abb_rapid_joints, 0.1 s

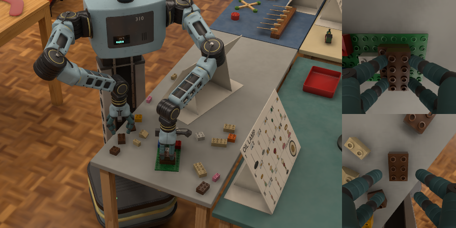R joints 93 29 -131 128 -115 58 28, 282 -101 52, 1 0 -100, -22 -98 0, 44, tips 19 -30 131, 19 30 131, -19 30 131, -19 -29 131. L joints 79 13 -106 73 -95 69 38, 491 38 52, -2 0 -100, 92 -40 -2, 25, tips 19 19 130, 19 -21 131, -19 -21 131, -19 20 131. Torso joints 719. Base. Camera 1936 -448 1429, -75 26 -61, 32 95 1
T_ROB_R: MoveAbsJ [93.2,29.1,-130.9,128.4,-115.2,58.4,28.3], vmax, fine, tool0;
T_ROB_R: g_MoveTo 43.8;
T_ROB_R: Set_thumb [18.6,-30.0,131.0];
T_ROB_R: Set_index [18.6,30.1,131.5];
T_ROB_R: Set_middle [-18.6,29.6,131.0];
T_ROB_R: Set_ring [-18.6,-29.3,130.6];
T_ROB_L: MoveAbsJ [78.6,13.5,-106.3,72.9,-94.7,69.3,38.2], vmax, fine, tool0;
T_ROB_L: g_MoveTo 24.7;
T_ROB_L: Set_thumb [19.0,19.4,130.2];
T_ROB_L: Set_index [18.6,-21.4,131.1];
T_ROB_L: Set_middle [-18.6,-21.2,130.9];
T_ROB_L: Set_ring [-18.6,19.8,131.0];
Set_torso [719.2];
Set_base [0.0,0.0,0.0];

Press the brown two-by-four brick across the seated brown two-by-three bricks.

T_ROB_R: MoveAbsJ [93.2,29.1,-130.8,128.1,-114.9,58.3,27.8], vmax, fine, tool0;
T_ROB_R: g_MoveTo 43.7;
T_ROB_R: Set_thumb [18.6,-30.8,130.8];
T_ROB_R: Set_index [18.6,29.9,131.5];
T_ROB_R: Set_middle [-18.6,29.6,131.2];
T_ROB_R: Set_ring [-18.6,-29.1,130.8];
T_ROB_L: MoveAbsJ [76.8,12.3,-106.7,69.8,-95.0,68.1,36.7], vmax, fine, tool0;
T_ROB_L: g_MoveTo 9.6;
T_ROB_L: Set_thumb [19.0,-3.6,120.2];
T_ROB_L: Set_index [18.6,15.5,109.5];
T_ROB_L: Set_middle [-18.6,14.8,111.0];
T_ROB_L: Set_ring [-18.6,-15.9,110.7];
